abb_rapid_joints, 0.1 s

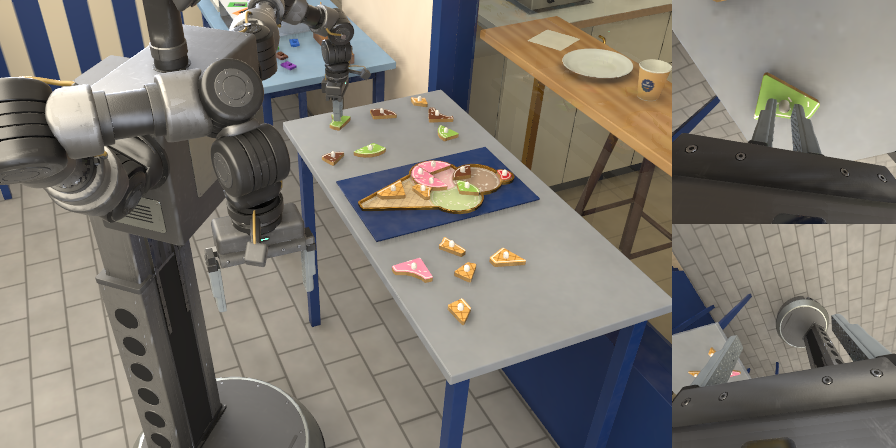R joints 158 45 -137 117 -79 42 -163, 410 -379 1285, 0 0 -100, -77 -64 0, 110. L joints 92 113 -127 69 -56 11 -121, 50 795 881, 0 0 -100, 16 -99 0, 20. Torso joints 825. Base. Camera 778 -1008 1945, -30 73 -61, 93 36 -3
T_ROB_R: MoveAbsJ [157.7,44.9,-136.7,116.7,-79.3,41.5,-163.1], vmax, fine, tool0;
T_ROB_R: g_MoveTo 110.0;
T_ROB_L: MoveAbsJ [92.4,112.9,-127.3,69.3,-56.4,10.9,-120.8], vmax, fine, tool0;
T_ROB_L: g_MoveTo 19.6;
Set_torso [824.6];
Set_base [0.0,0.0,0.0];

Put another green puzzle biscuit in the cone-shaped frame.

T_ROB_L: MoveAbsJ [93.0,112.6,-128.7,68.9,-55.6,11.2,-120.7], vmax, fine, tool0;
Set_base [-0.1,0.0,0.0];
